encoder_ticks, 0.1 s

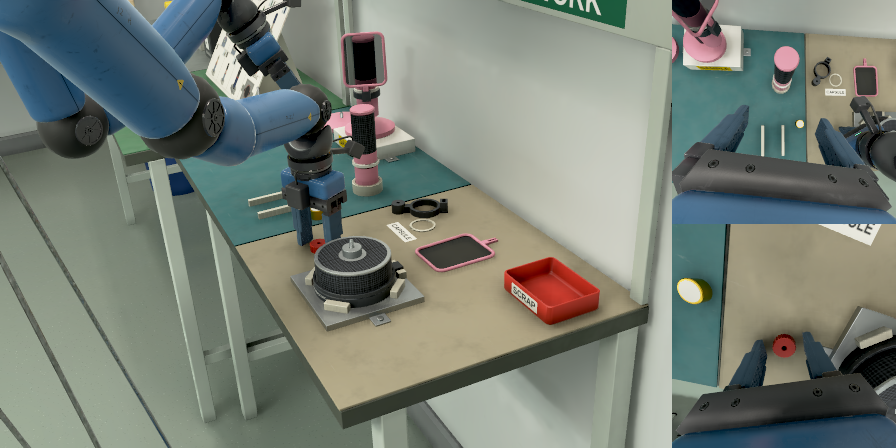R joints -44 34 44 0 -78 -163, 466 162 17, 0 1 -100, 46 -89 0, 52. L joints 23 5 117 16 -97 153, 514 337 205, 48 -9 -87, -17 -99 1, 94. Torso joints 755. Base. Camera 118 -891 616, 30 84 -46, 92 -38 -8
1544,2437,2551,2049,1160,193,52,2314,2104,3384,2228,943,3784,94,755,0,0,2048

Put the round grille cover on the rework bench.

1544,2431,2576,2049,1142,193,52,2313,2104,3385,2228,943,3784,94,755,0,0,2048
